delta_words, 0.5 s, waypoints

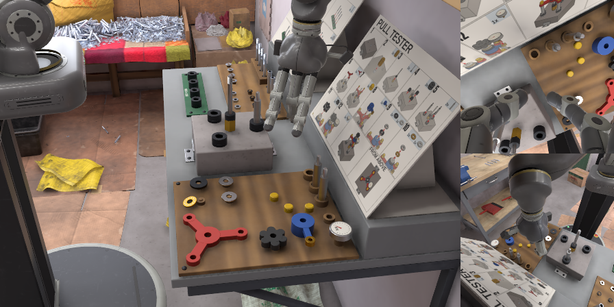R 150 537 999, -4 100 -5, -37 -6 -93, 27, tips 0 -26 176, 30 122 160, 0 24 178, -30 121 160. Camera 716, 0 55 84, 100 0 0

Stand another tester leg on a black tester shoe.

R right 45 down 37 near 66 cw 3 tipright 1 open 1t500500500i500504496m500500500r500505496
